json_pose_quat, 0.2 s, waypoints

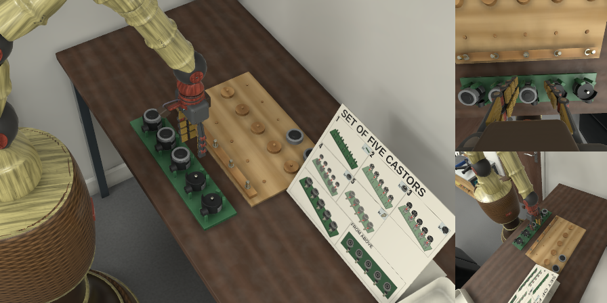R 497 114 91, 0 0 -100, 31 -95 0, 62. Base. Camera 314 -1071 1491, 14 62 -77, 97 -23 -1
{"arm": {"position": [0.497, 0.114, 0.091], "rotation": [0.001, 0.988, 0.156, -0.001], "gripper": 0.062}, "base": [0.000, 0.000, 0.000]}

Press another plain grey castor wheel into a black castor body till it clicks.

{"arm": {"position": [0.554, 0.117, 0.088]}}
